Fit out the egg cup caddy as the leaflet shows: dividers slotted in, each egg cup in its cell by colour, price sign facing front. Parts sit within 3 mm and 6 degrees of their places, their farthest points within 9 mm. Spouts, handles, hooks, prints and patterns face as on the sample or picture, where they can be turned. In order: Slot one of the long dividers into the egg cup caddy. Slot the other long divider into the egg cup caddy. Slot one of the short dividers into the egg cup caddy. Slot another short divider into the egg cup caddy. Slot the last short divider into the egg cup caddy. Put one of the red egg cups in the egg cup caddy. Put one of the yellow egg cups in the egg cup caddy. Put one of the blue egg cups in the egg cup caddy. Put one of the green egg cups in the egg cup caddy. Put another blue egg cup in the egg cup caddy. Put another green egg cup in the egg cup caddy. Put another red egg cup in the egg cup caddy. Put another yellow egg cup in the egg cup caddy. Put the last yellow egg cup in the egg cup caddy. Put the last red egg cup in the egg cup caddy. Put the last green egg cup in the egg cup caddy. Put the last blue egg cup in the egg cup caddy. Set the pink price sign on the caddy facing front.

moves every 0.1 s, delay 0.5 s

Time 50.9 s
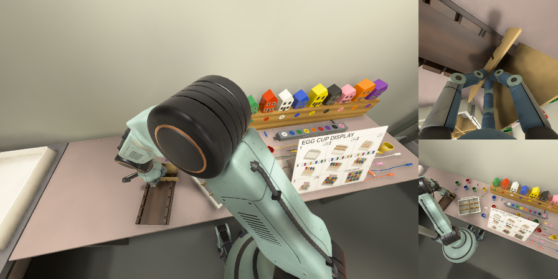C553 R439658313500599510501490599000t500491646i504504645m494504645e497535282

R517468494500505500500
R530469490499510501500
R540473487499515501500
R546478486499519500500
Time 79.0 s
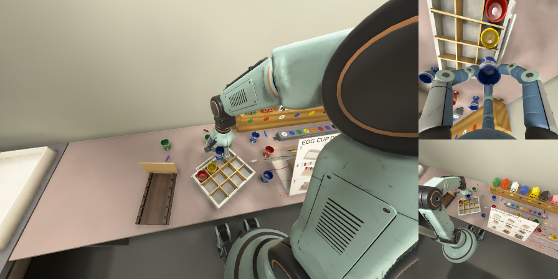C553 R511635336500600500462500592039t500473646i525514646m477514646e540514277

R500505501
R500512501
R500521501
R500527500
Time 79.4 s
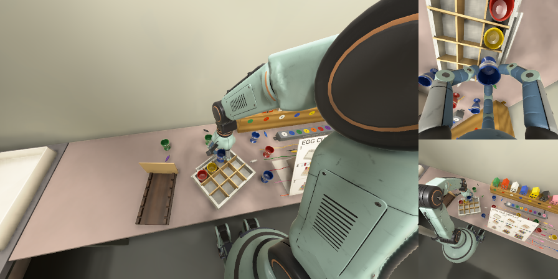C553 R512638335500600500462500592039t500473646i525514646m477514646e539514278

R500528500
R500524500
R500517500
R500511500
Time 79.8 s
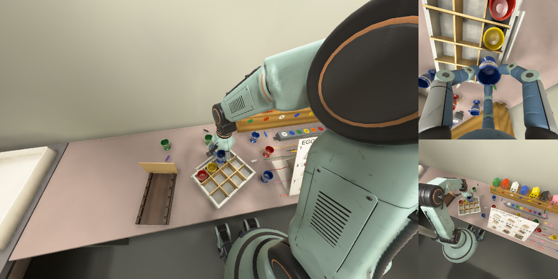C553 R512640335500600500462500592039t500473646i525514646m477514646e538515280

R500507500
hold
R500501500
hold
